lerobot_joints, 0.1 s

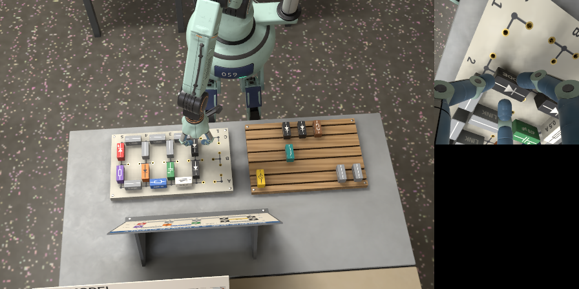R joints 22 25 123 7 25 -28, 356 -151 857, 0 0 -100, 100 -1 0, 31, tips 0 -24 145, 21 10 145, -21 9 145. Torso joints 270. Base. Camera 1230 -128 2478, -46 2 -89, 7 100 -1
{"j1.pos": 21.7, "j2.pos": 25.4, "j3.pos": 122.7, "j4.pos": 7.5, "j5.pos": 24.9, "j6.pos": -28.0, "grip.pos": 22, "thumb_x.pos": 0.0, "thumb_y.pos": -24.2, "thumb_z.pos": 144.8, "index_x.pos": 21.4, "index_y.pos": 9.8, "index_z.pos": 144.9, "middle_x.pos": -20.9, "middle_y.pos": 9.3, "middle_z.pos": 144.9, "t1.pos": 270.0, "forward.pos": 0.0, "left.pos": 0.0, "turn_left.pos": 0.0}

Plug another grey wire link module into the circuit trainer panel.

{"j1.pos": 15.6, "j2.pos": 22.1, "j3.pos": 123.0, "j4.pos": 5.1, "j5.pos": 27.7, "j6.pos": -19.7, "grip.pos": 26, "thumb_x.pos": 0.0, "thumb_y.pos": -27.0, "thumb_z.pos": 145.9, "index_x.pos": 23.2, "index_y.pos": 12.7, "index_z.pos": 145.8, "middle_x.pos": -23.2, "middle_y.pos": 12.6, "middle_z.pos": 145.9, "t1.pos": 270.0, "forward.pos": -0.1, "left.pos": 0.0, "turn_left.pos": 0.0}
